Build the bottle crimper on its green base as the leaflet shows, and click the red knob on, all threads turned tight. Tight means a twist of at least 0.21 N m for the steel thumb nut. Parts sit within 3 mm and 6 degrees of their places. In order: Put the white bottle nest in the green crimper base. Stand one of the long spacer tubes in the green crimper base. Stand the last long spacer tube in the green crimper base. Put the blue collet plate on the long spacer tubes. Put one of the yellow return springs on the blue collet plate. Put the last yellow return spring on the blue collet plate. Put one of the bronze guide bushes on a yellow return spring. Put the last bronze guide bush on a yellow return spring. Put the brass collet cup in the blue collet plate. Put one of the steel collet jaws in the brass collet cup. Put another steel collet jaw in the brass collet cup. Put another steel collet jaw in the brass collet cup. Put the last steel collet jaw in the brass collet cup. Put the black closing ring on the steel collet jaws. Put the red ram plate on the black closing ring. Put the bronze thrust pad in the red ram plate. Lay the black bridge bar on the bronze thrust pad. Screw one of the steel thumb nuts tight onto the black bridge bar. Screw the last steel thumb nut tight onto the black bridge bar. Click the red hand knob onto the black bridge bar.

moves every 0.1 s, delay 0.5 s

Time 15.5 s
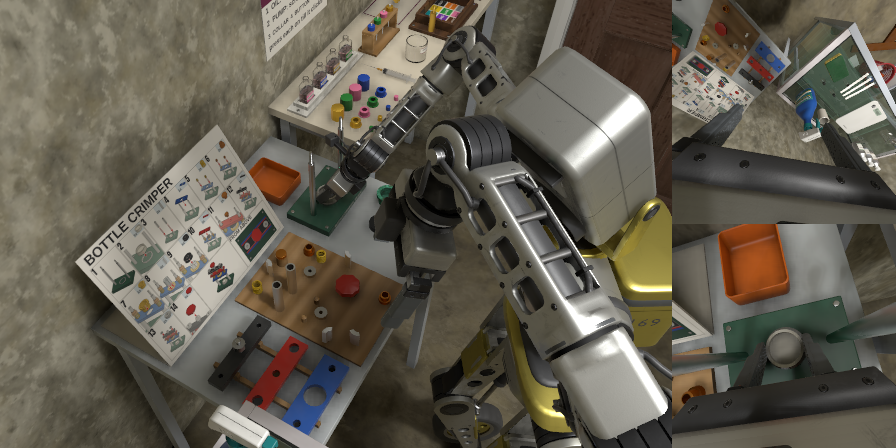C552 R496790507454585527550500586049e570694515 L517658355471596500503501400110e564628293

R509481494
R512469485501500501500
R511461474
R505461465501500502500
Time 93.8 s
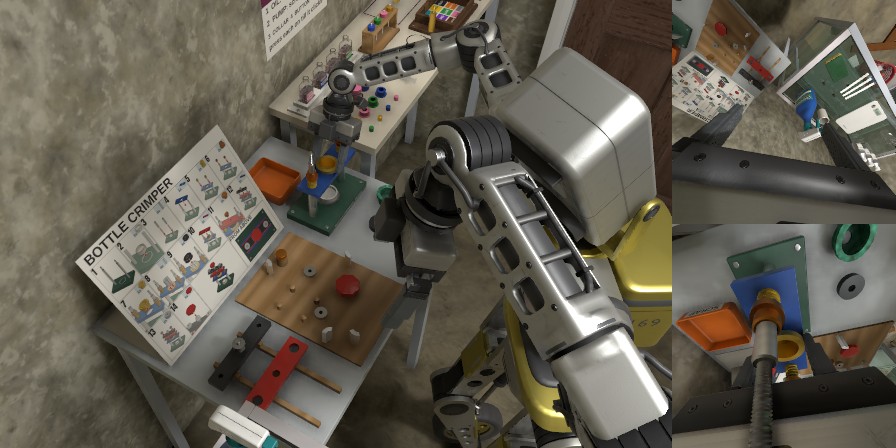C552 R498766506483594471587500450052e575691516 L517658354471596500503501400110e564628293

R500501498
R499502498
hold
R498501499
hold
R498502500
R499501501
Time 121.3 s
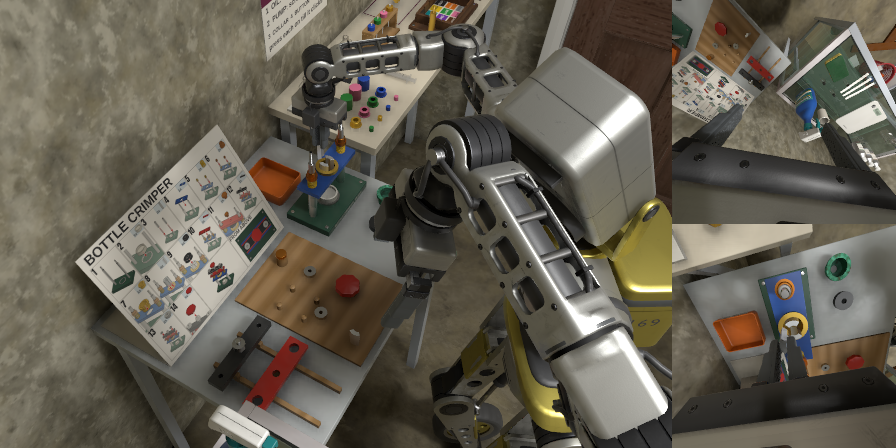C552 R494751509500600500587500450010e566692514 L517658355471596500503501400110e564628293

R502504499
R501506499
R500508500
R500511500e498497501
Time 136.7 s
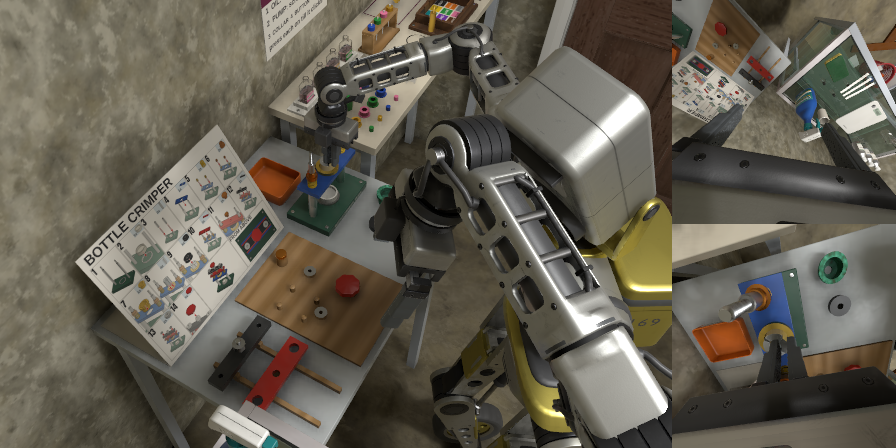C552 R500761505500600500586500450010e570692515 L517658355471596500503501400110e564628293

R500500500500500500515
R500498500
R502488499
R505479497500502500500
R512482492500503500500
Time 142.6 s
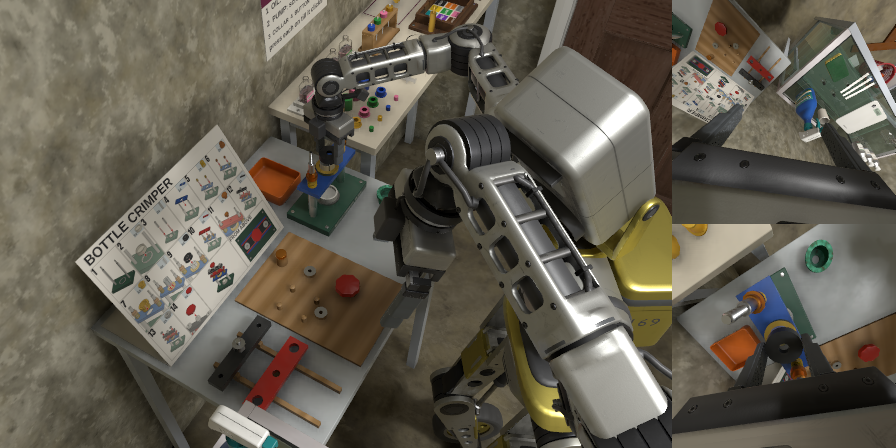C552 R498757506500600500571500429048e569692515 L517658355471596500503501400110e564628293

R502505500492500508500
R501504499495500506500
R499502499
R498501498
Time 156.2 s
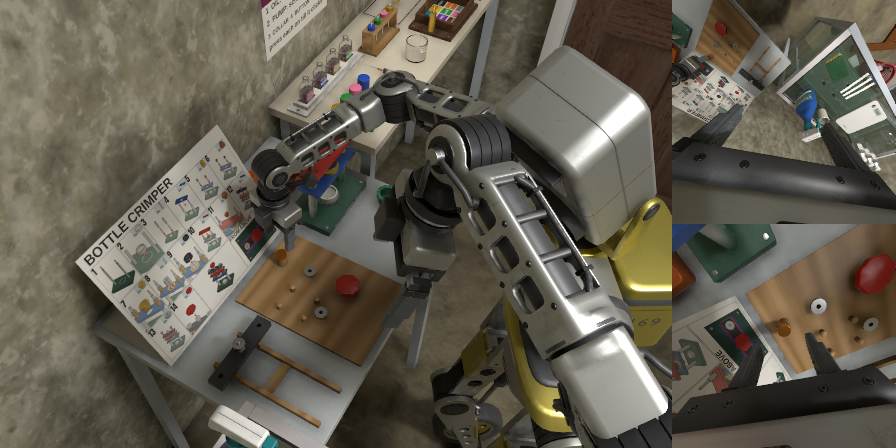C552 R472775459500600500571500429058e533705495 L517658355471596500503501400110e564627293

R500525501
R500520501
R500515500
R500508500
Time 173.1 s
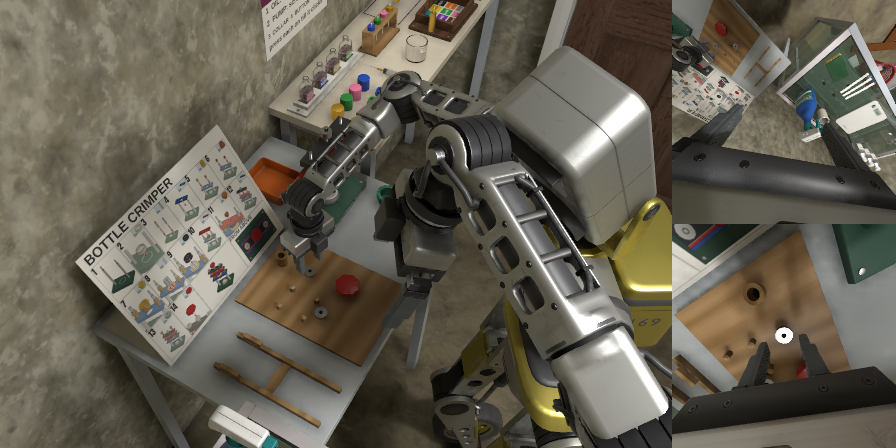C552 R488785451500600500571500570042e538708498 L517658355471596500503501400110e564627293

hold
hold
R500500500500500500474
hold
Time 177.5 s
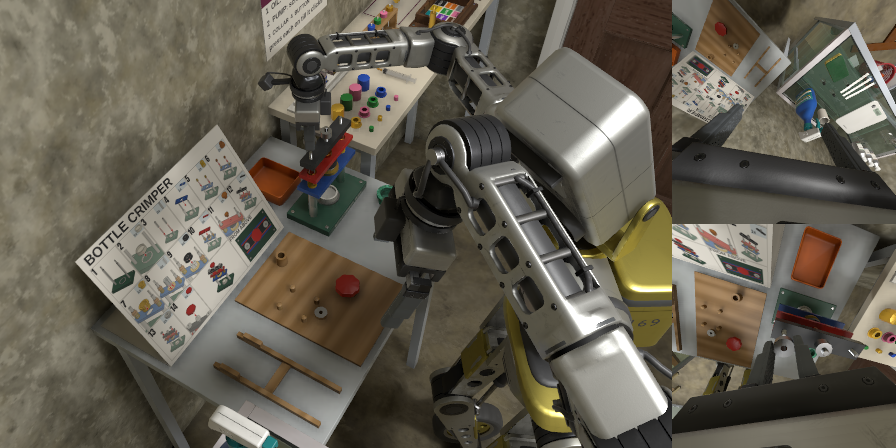C552 R489735493500600500501500600027e558689512 L517658355471596500503501400110e564628293

hold
hold
hold
hold
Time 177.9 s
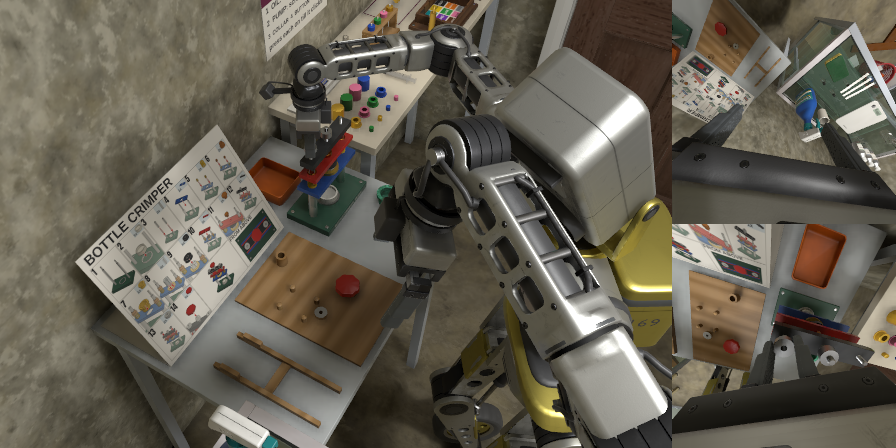C552 R489740492500600500500500600027e559690512 L517658355471596500503501400110e564628293

R500504500
R500508500500503500500
R500506500500522500500
R500502500500542500500
R500501500500552500500e498498500
R500501500500553500500
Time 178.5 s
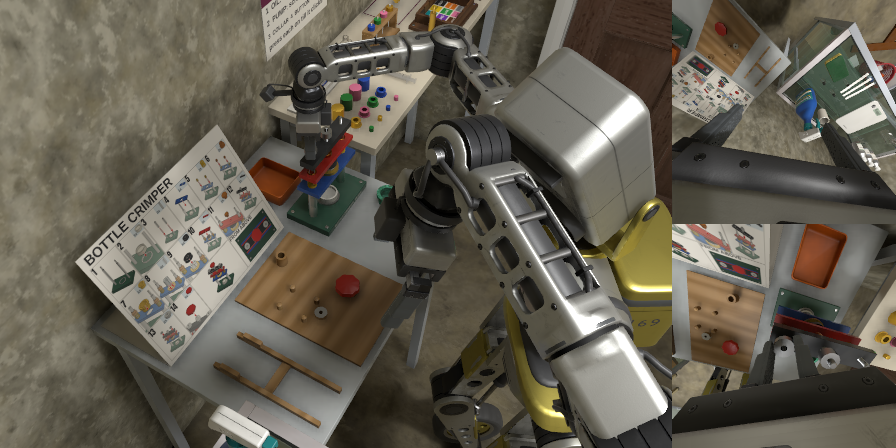C552 R489741493500600500501500600027e559691512 L517658355471596500503501400110e564628293

R500501500500553500500
R500501500500554499500
R500501500500554500500
R500501500500553500500
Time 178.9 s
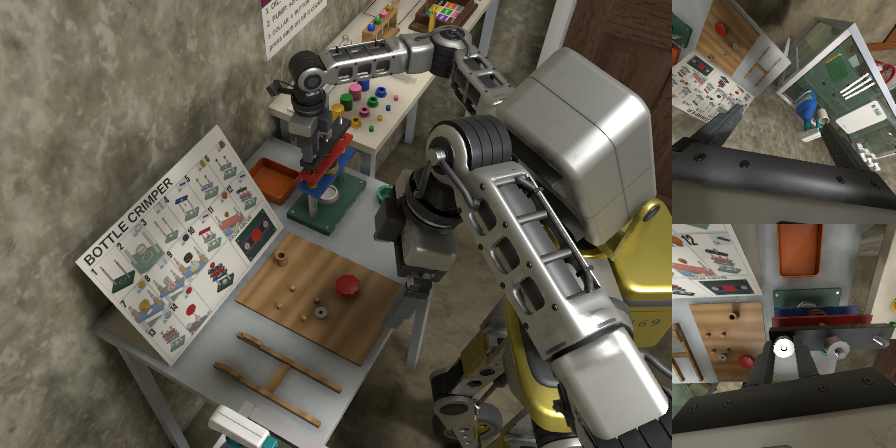C552 R489743493500600500542500591027e559691512 L517658355471596500503501400110e564628293

R500501500500553499500e500497501
R500501500500553500500
R500501500500554500500
R500501500500554500500
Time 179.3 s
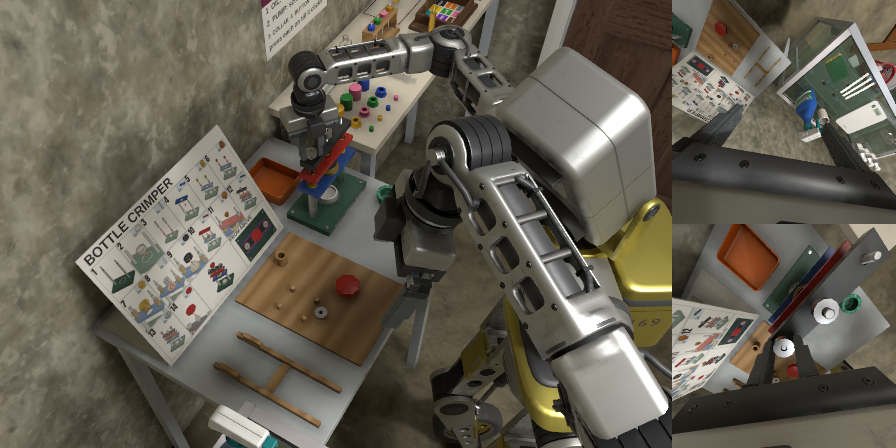C552 R489743493500600500595500532027e559691512 L517658355471596500503501400110e564628293

R500501500500553500500
R500501500499553500500
R500501500500553500500
R500501500500554500500
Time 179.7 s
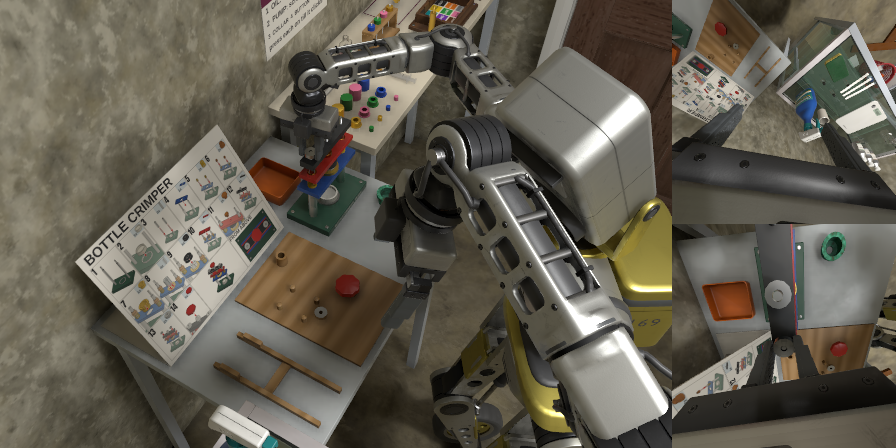C552 R489743493500600500588500453027e559690512 L517658355471596500503501400110e564628293

R500501500499554500500e499499500
R500501500500553500500
R500501500500553500500
R500501500499554500500
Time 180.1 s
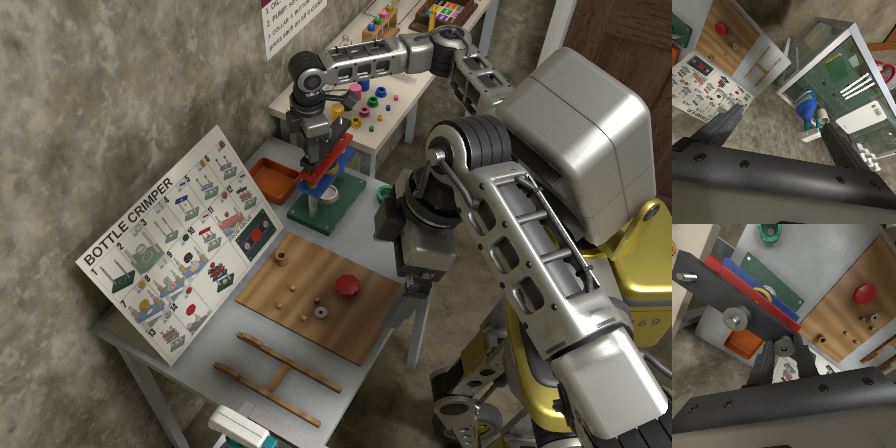C552 R489743493500600500527500404027e559691512 L517658355471596500503501400110e564628293

R500501500500554500500
R500501500500553500500e501498501
R500501500500553500500
R500501500500553500500
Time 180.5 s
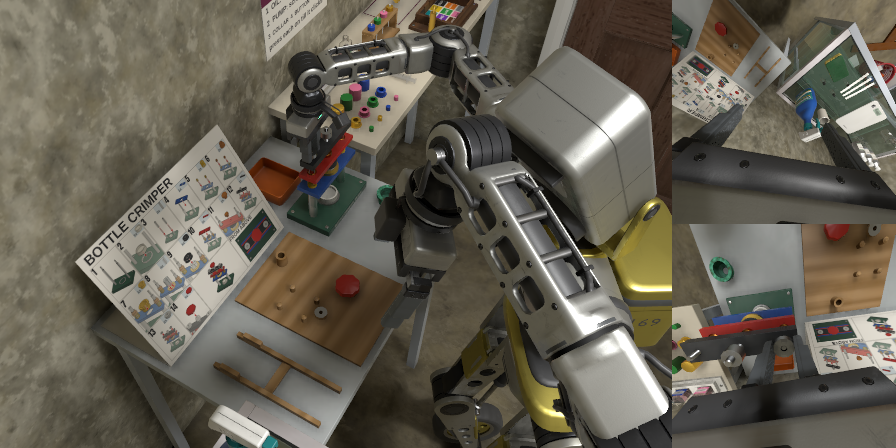C552 R489743493500600500449500414027e559691512 L517658355471596500503501400110e564627293

R500501500500554500500
R500501500500554500500
R500501500500553500500
R500501500500549500500
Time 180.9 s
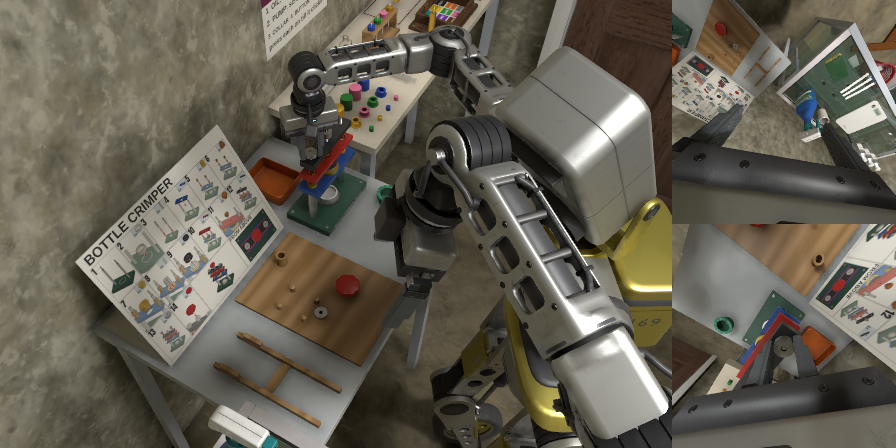C552 R489743493500600500402500478027e558691512 L517658355471596500503501400110e564628293

R500501500500531500500e501497501
R500501500500511500500
hold
hold
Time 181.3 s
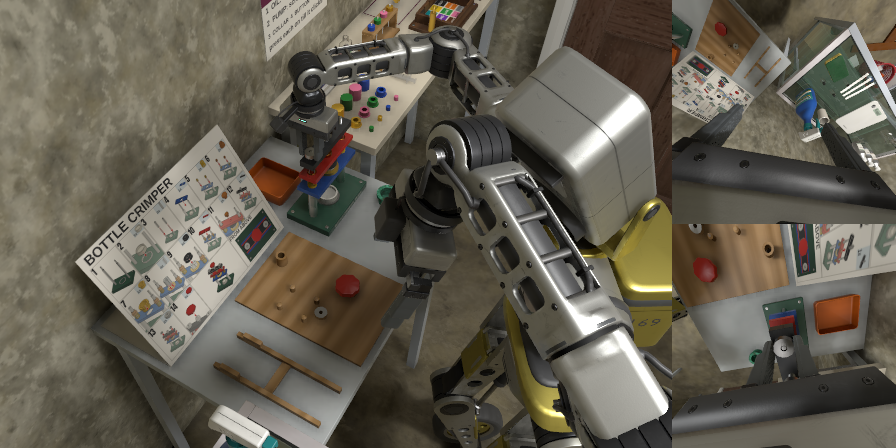C552 R489743493500600500412500547027e558691512 L517658355471596500503501400110e564628293

R500501500500500500510
R500501500500500500508
hold
hold
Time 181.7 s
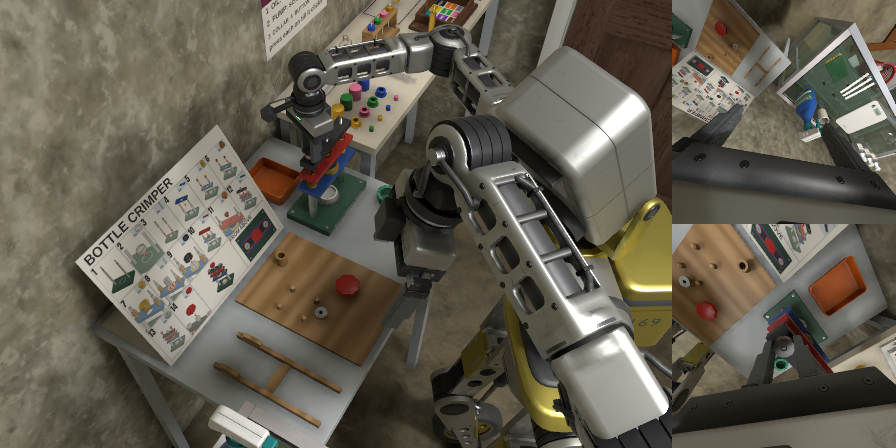C552 R489743493500600500444500583027e559691512 L517658355471596500503501400110e564627293

R500500500500487500500
R500500500500466500500
R500500500500451500500
R500500500500446500500
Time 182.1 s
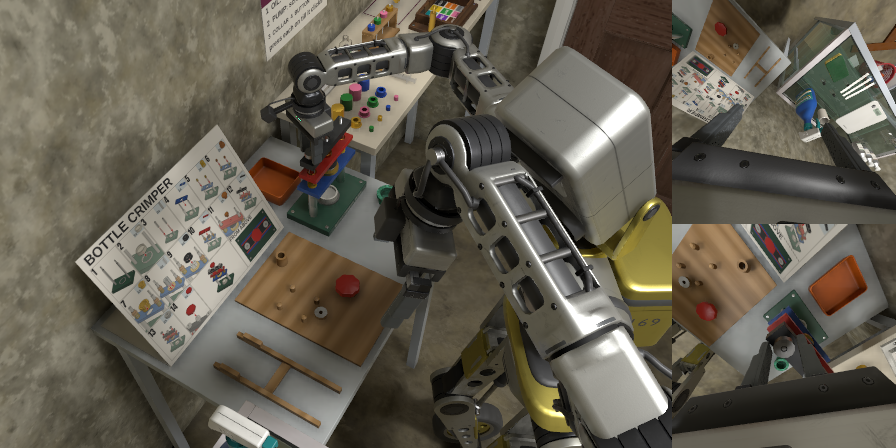C552 R489744493500600500444500583035e559691512 L517658355471596500503501400110e564628293

R500500500500446500500
R500500500500446500500
R500500500500446500500
R500500500500446500500e500497501
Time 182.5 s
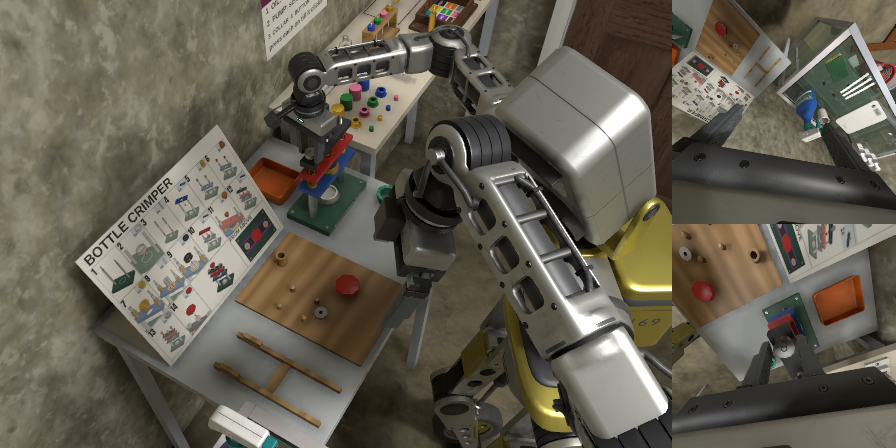C552 R489744493500600500419500559035e559691512 L517658355471596500503501400110e564628293

R500500500500446500500
R499499500500446500500
R500500500500446500500
R500500500500446500500
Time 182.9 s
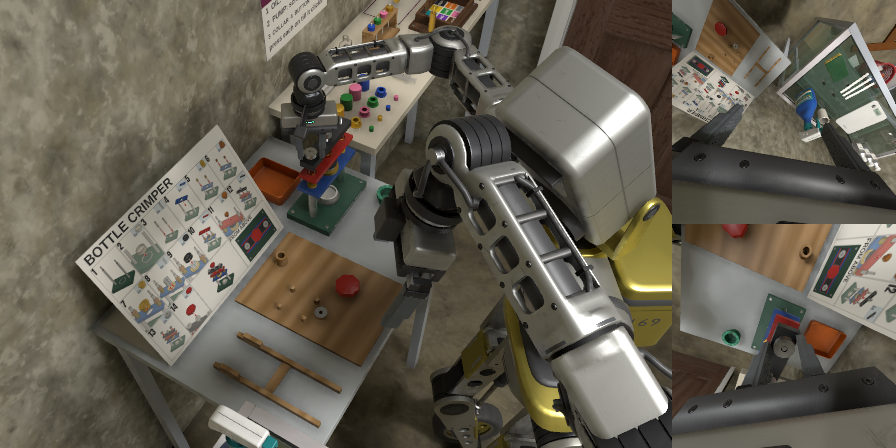C552 R489744493500600500402500481035e559691512 L517658355471596500503501400110e564627293

R500500500500446500500
R500501500500446500500
R500501500500446500500
R500500500500446500500e500496501
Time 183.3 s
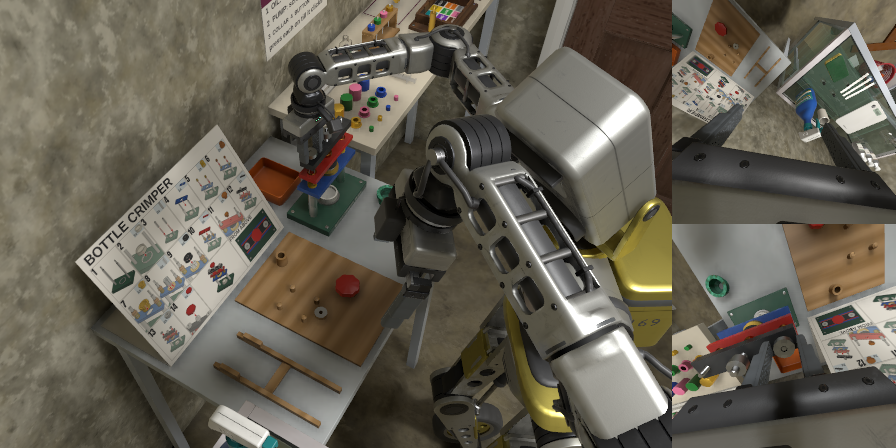C552 R489744493500600500447500415035e559691512 L517658355471596500503501400110e564628293

R500499500500446500500
R500499500500446500500
R500501500500446500500
R500501500500446500500
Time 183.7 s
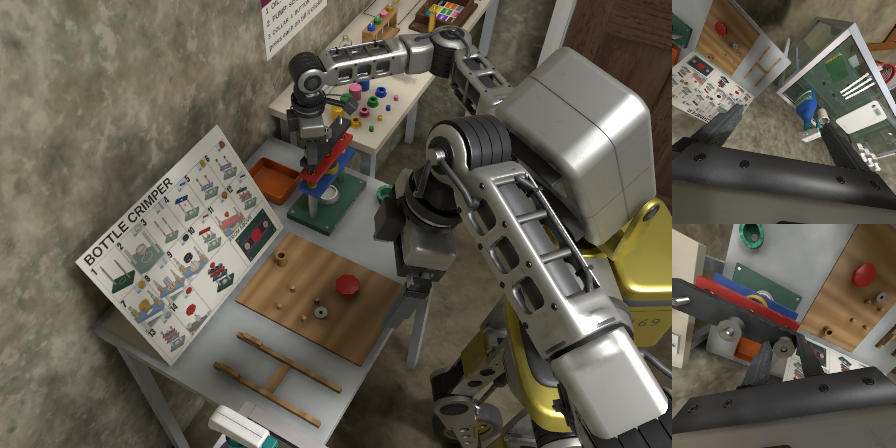C552 R489744493500600500516500401035e559691512 L517658355471596500503501400110e564628293

R500500500501446500500
R500499500500446500500
R500500500500446500500
R500500500500446500500
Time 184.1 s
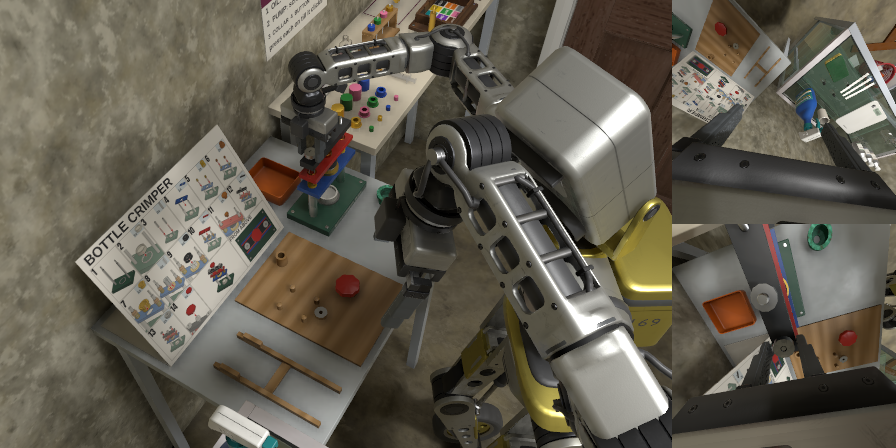C552 R489744493500600499588500453035e559690512 L517658355471596500503501400110e564627293

R500500500500446500500
R500500500500446500500e501497501
R500500500500446500500
R500500500500446500500
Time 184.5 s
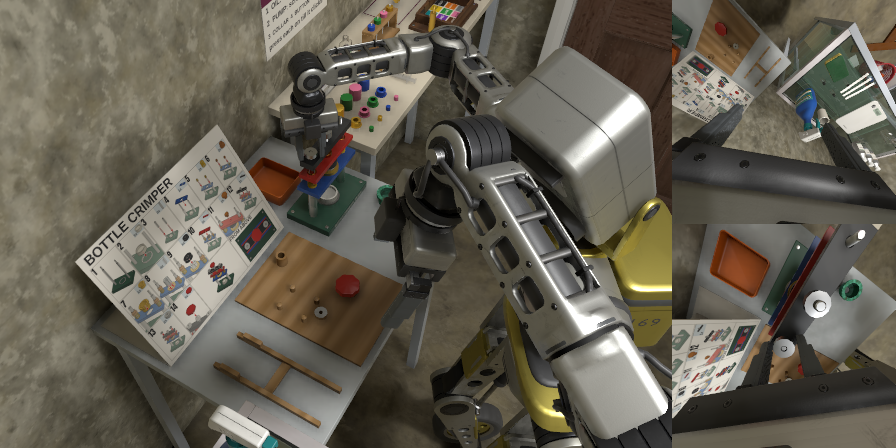C552 R489744493500600500597500523035e558691512 L517658355471596500503501400110e564628293

R500500500500458500500
R500500500500480500500
R500500500500495500500
hold
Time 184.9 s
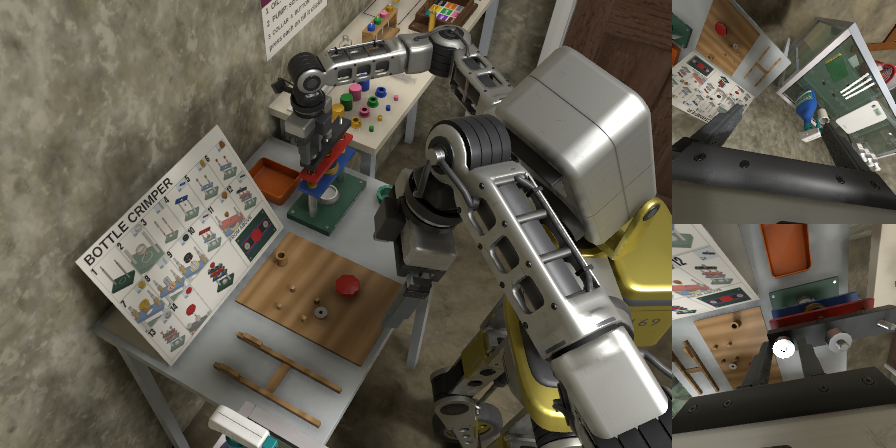C552 R489744493500600500540500592035e558691512 L517658355471596500503501400110e564627293

hold
R500500500500500500477
hold
hold
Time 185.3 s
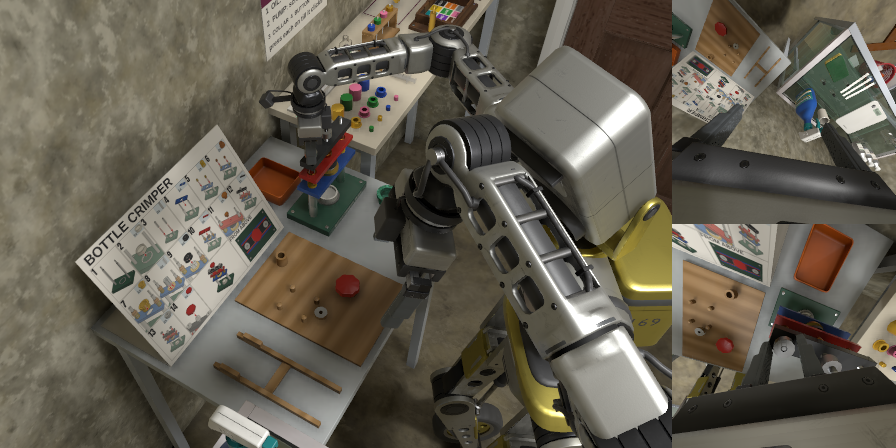C552 R489744493500600500492500600035e558691512 L517658355471596500503501400110e564627293

hold
R500500500500513500500
R500500500500534500500
R500500500500549500500
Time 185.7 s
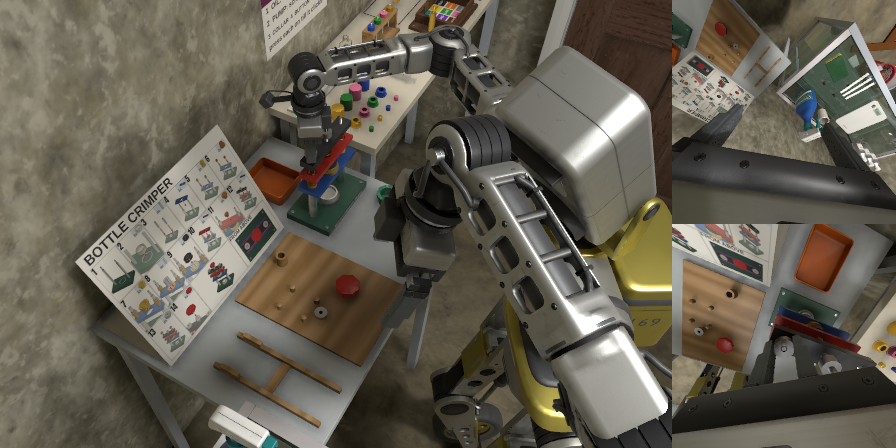C552 R489744493500600500492500600025e558691512 L517658355471596500503501400110e564627293

R500500500500554500500
R500500500500554500500e500497501
R500500500500554500500
R500500500500554500500
R500500500500554500500
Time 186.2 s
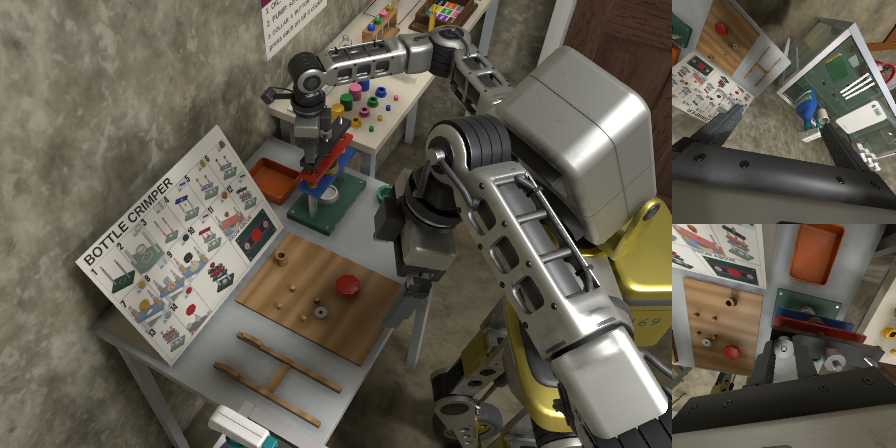C552 R489744493500600500516500599025e558691512 L517658355471596500503501400110e564627293

R500500500500554500500
R500500500500554500500
R500500500500554500500
R500500500500555500500
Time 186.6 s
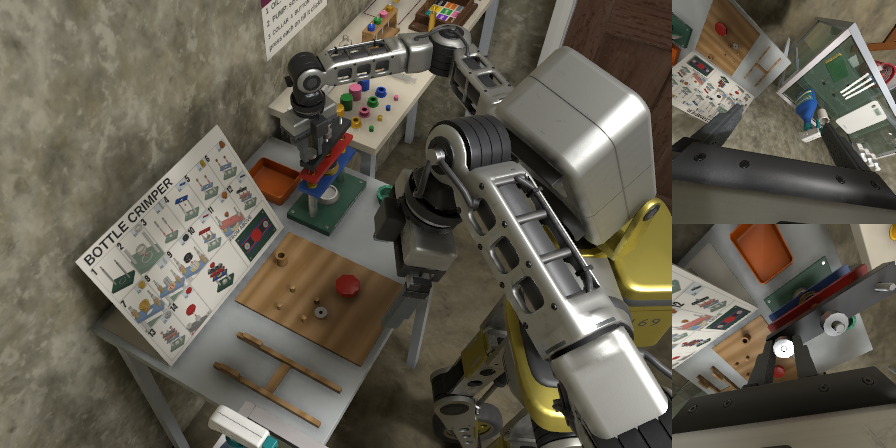C552 R489744493501600500583500556025e558691512 L517658355471596500503501400110e564628293

R500500500500555500500e500497501
R500500500500554500500
R500500500500554500500
R500500500500554500500
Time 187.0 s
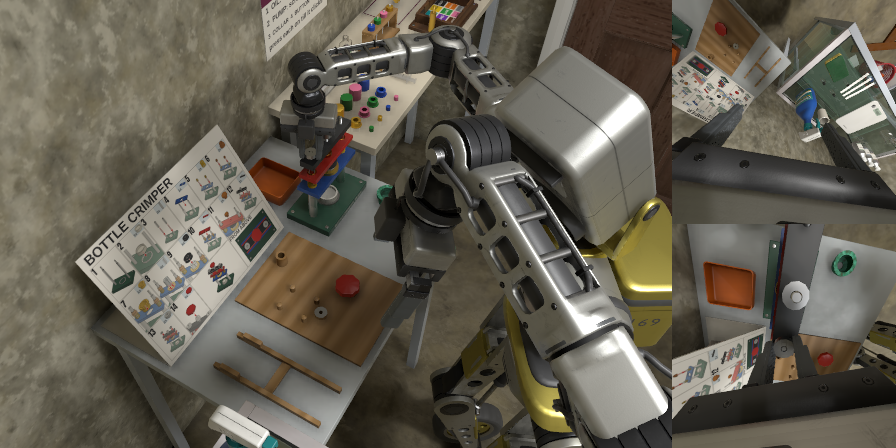C552 R489744493500600500597500477025e559691512 L517658355471596500503501400110e564628293

R500500500500554500500
R500500500500554500500
R500500500500554500500
R500500500500554500500
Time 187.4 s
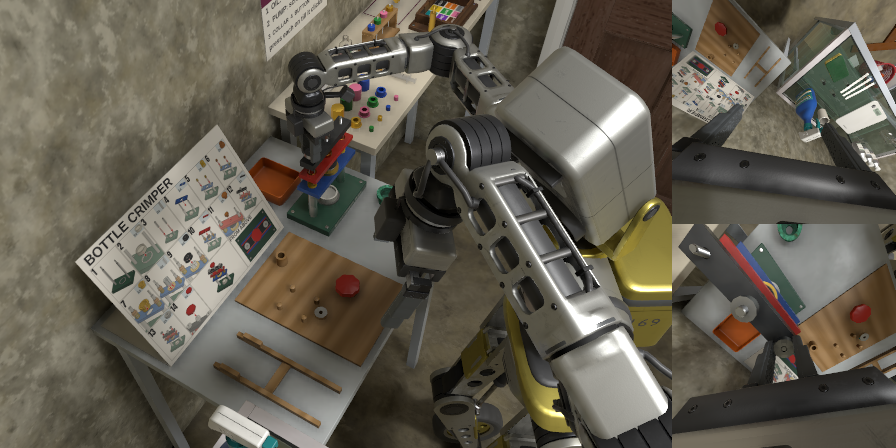C552 R489744493500600500549500413025e559691512 L517658355471596500503501400110e564628293

R500500500500554500500e498498500
R500500500500555500500
R500500500500555500500
R500501500500554500500
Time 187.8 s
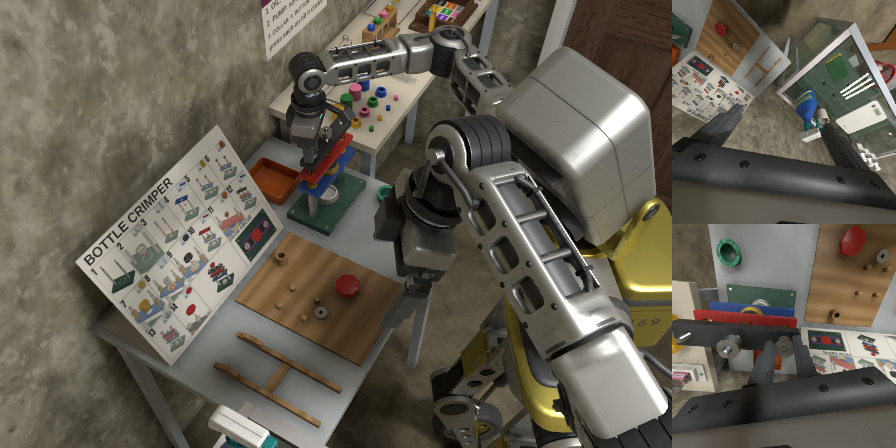C552 R489744493500600500470500405025e559691512 L517658355471596500503501400110e564628293

R500501500500554500500
R500501500500554500500
R500501500500554500500e500496501
R500501500499554500500
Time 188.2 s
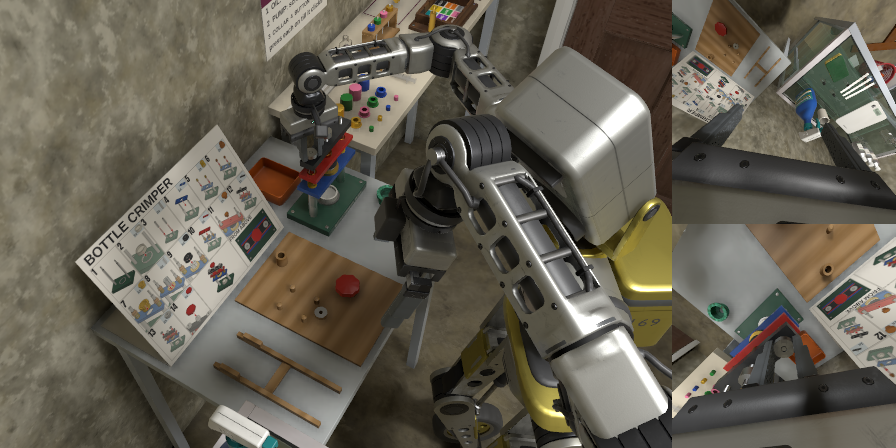C552 R489744493500600500409500458025e559691512 L517658355471596500503501400110e564628293

R500501500499542500500
R500500500500520500500
R500500500500505500500
hold
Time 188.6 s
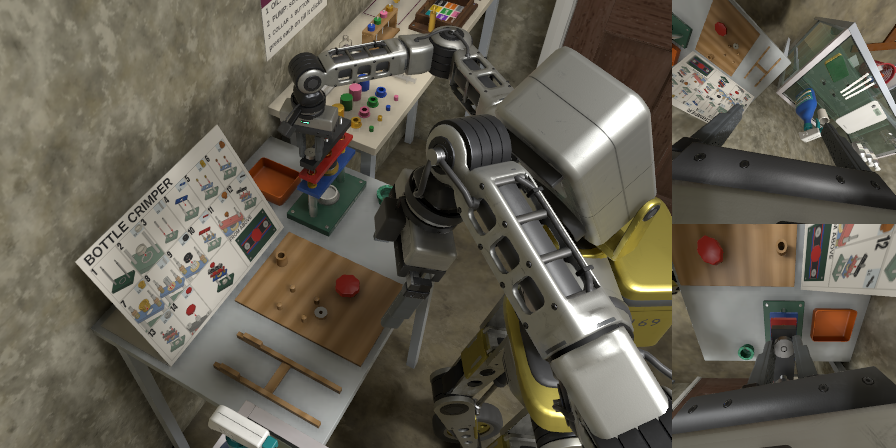C552 R489744493500600500407500538025e559692512 L517658355471596500503501400110e564628293

hold
R500500500500500500510
hold
hold
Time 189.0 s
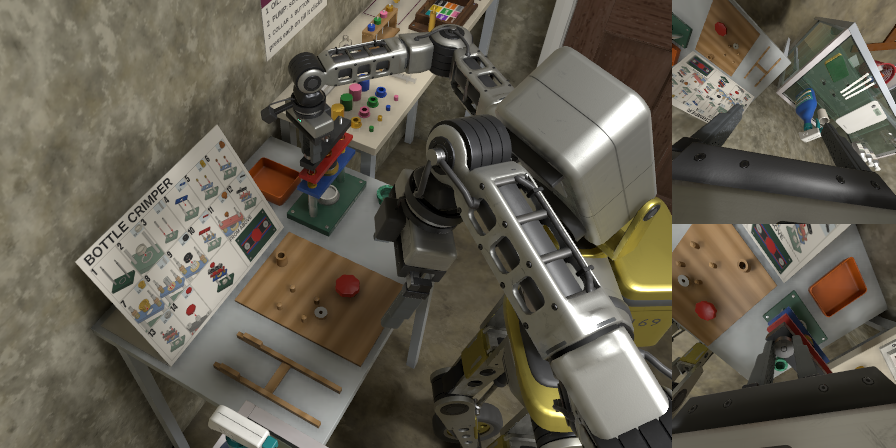C552 R489744493500600500443500582025e559691512 L517658355471596500503501400110e564627293

hold
R500500500500488500500
R500500500500466500500
R500500500500451500500
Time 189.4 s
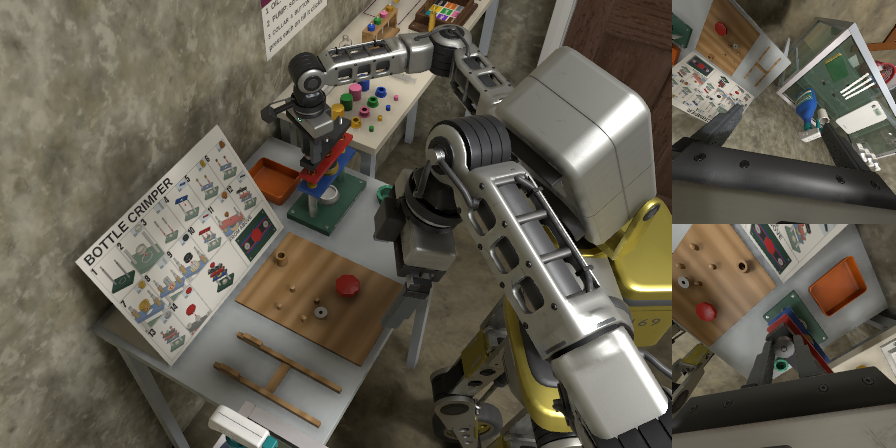C552 R489744493500600500444500583027e559691512 L517658355471596500503501400110e564627293

R500500500500447500500
R500500500500446500500
R500501500500446500500
R500500500500446500500
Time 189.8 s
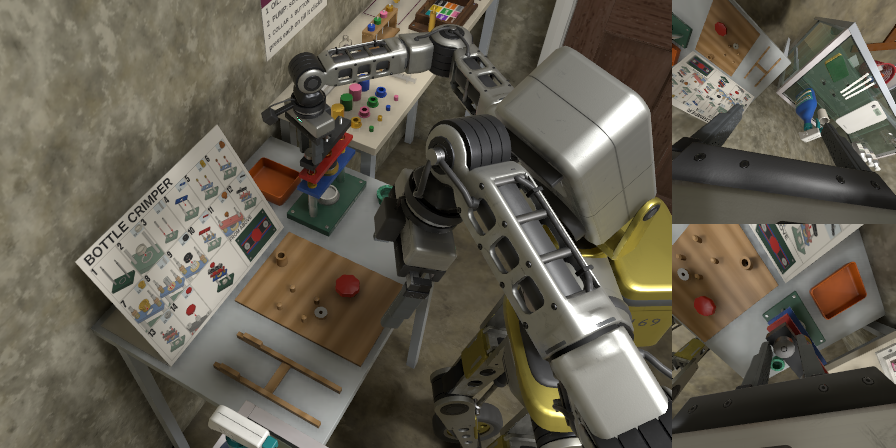C552 R489744493500600500438500579035e559691512 L517658355471596500503501400110e564627293

R500500500500446500500
R500500500500446500500e498498500
R500500500500446500500
R500499500500446500500
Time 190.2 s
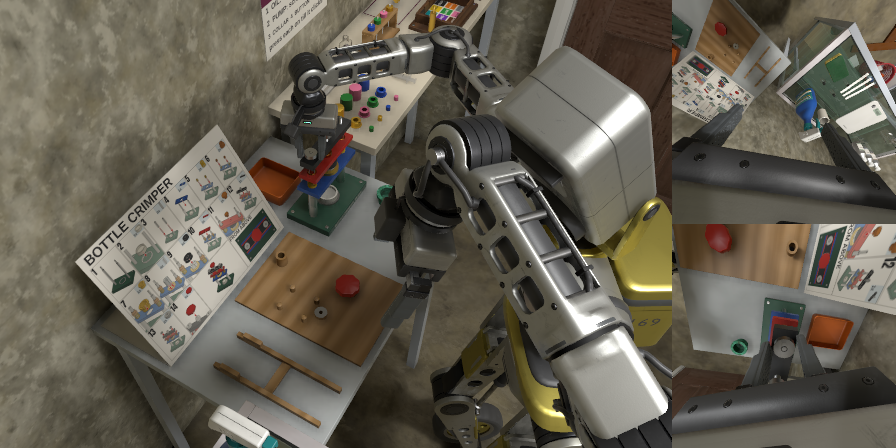C552 R489744493500600500401500513035e559691512 L517658355471596500503501400110e564627293

R500500500500446500500
R500501500500445500500
R500500500500446500500
R500500500500446500500e500497501
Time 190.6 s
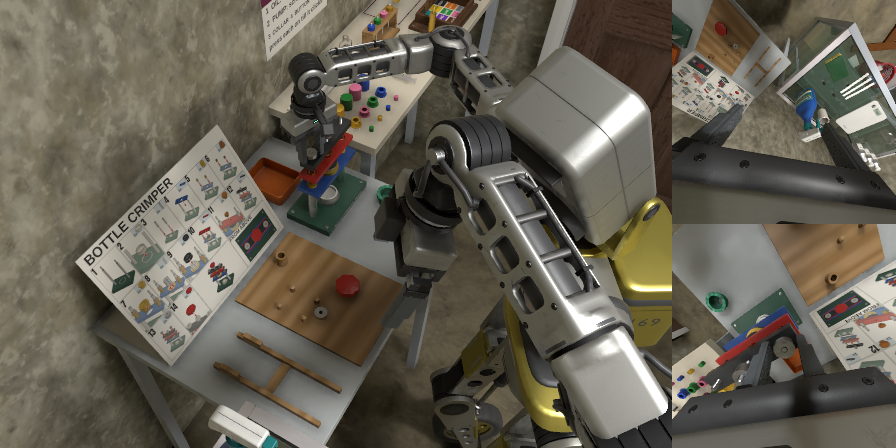C552 R489744493500600500430500428035e559691512 L517658355471596500503501400110e564628293

R500500500500446500500
R500499500500446500500
R500500500500446500500
R500501500500446500500
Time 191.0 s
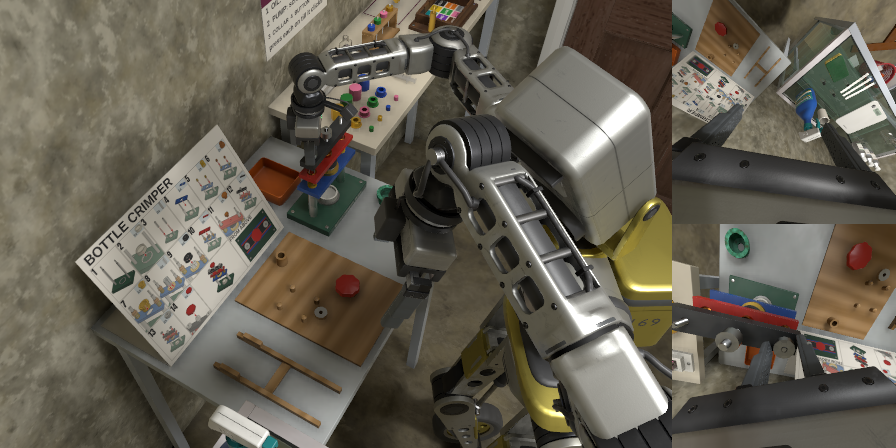C552 R489744493500600500505500400035e559691512 L517658355471596500503501400110e564628293

R500500500500446500500
R500500500500446500500
R500500500500446501500
R500500500500446501500e501497501
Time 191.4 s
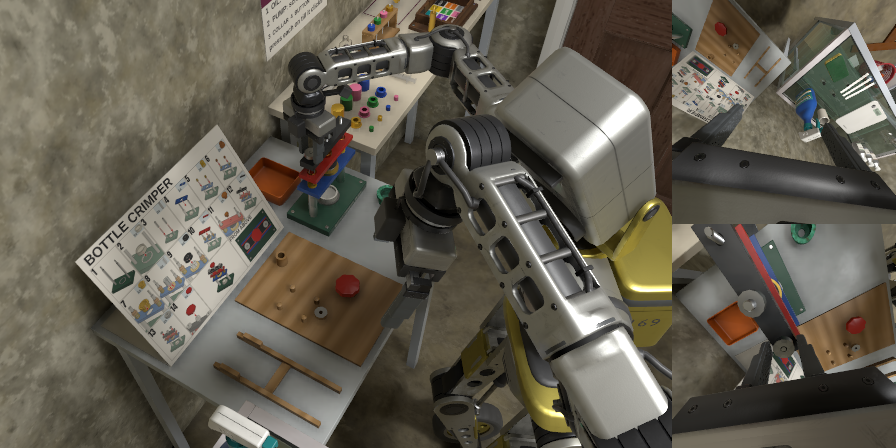C552 R489744493500600500577499436035e559691512 L517658355471596500503501400110e564628293

R500500500500446500500
R500500500500446500500
R500500500500446500500
R500500500500446500500
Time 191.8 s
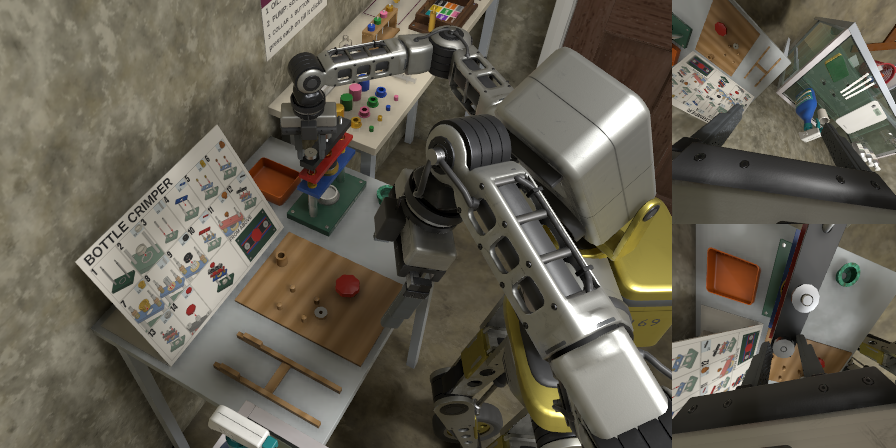C552 R489744493501600500599499513035e558691512 L517658355471596500503501400110e564628293

R500500500500446500500
R500500500500458500500
R500500500500480500500
hold
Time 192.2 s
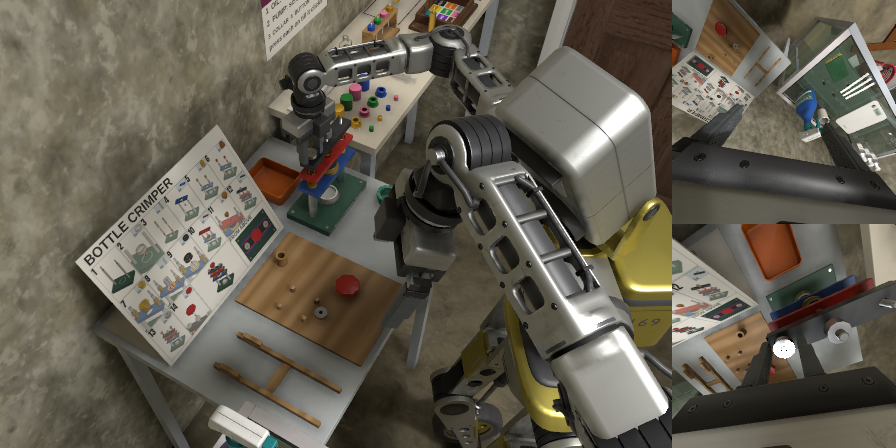C552 R489744493500600500566500575035e559691512 L517658355471596500503501400110e564627293

hold
R500500500500500500477
hold
hold
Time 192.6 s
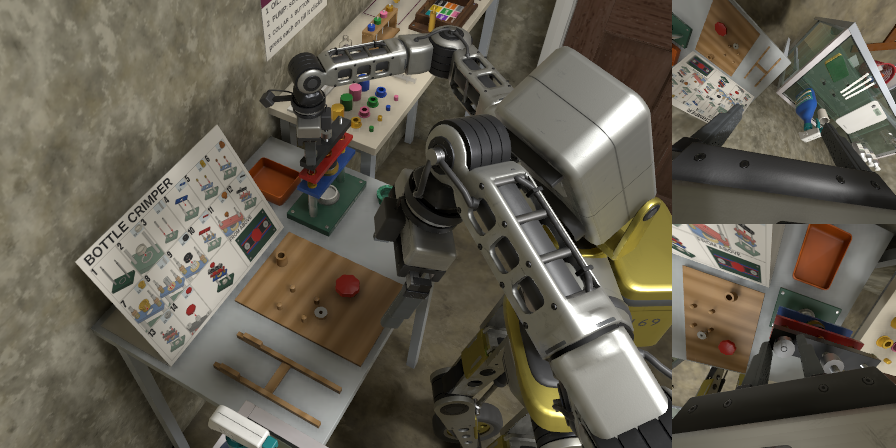C552 R489744493500600500494500600035e559691512 L517658355471596500503501400110e564628293

hold
R500500500500504500500
R500500500500523500500
R500500500500543500500e500497501
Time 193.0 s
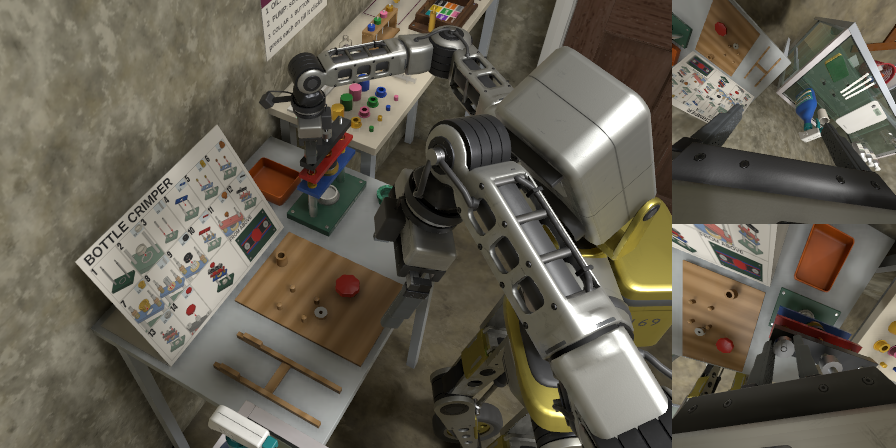C552 R489744493500600500493500600027e559691512 L517658355471596500503501400110e564628293

R500500500500552500500
R500500500500554500500
R500500500500554500500
R500500500500554500500
R500500500500554500500
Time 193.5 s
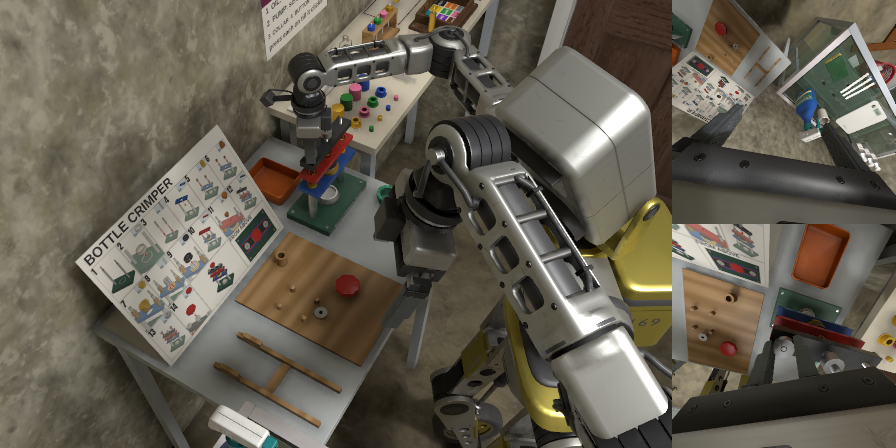C552 R489744493500600500508500600027e559691512 L517658355471596500503501400110e564628293

R500500500500554500500
R500500500500554500500e500496501
R500500500500555500500
R500500500500555500500
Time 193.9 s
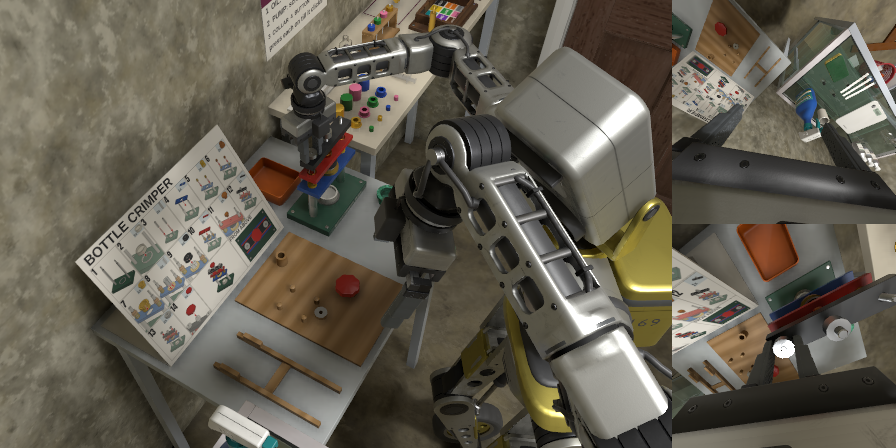C552 R489744493500600500570500571027e559691512 L517658355471596500503501400110e564628293

R500500500500554500500
R500500500500554500500
R500500500500554499500
R501500500500554500500
